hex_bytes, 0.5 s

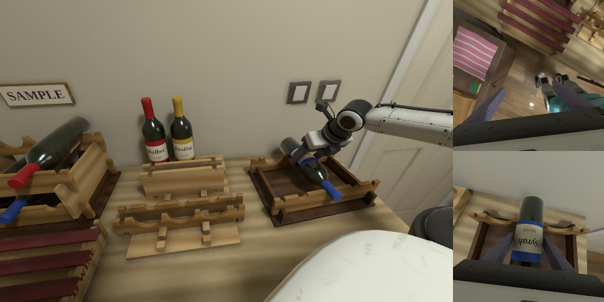R 280 414 555, -11 87 49, 97 0 22, 80. L -390 156 -110, 0 100 0, 73 0 68, 128. Base. Head -43 34. Camera 514, 0 56 83, 100 0 0

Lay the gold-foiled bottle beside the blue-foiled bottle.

9136A263F7BB8A43D660D800800800800800800000800800800800800
